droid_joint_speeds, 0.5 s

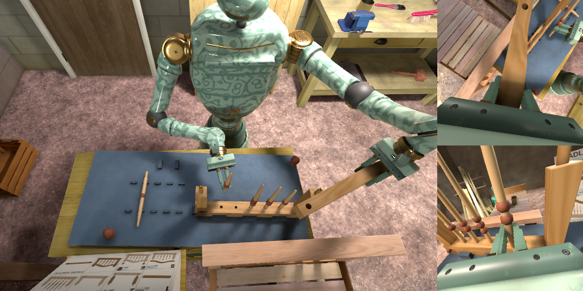R joints 32 26 -60 114 -12 -71 89, 534 -72 183, 96 15 -22, 15 -99 -2, 14. L joints 93 32 -36 49 132 -147 4, 611 328 413, 15 -39 -91, -93 -36 0, 37. Torso joints 366. Base. Camera 859 -162 1064, -50 7 -86, 7 100 4

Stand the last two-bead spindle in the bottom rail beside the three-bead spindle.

[0.18, -0.29, -0.13, -0.66, -0.63, 0.39, 0.33, 1.00, 0.00, 0.00, 0.00, 0.01, 0.00, 0.00, 0.00, 1.00, 0.001, 0.000, 0.000, 0.000]
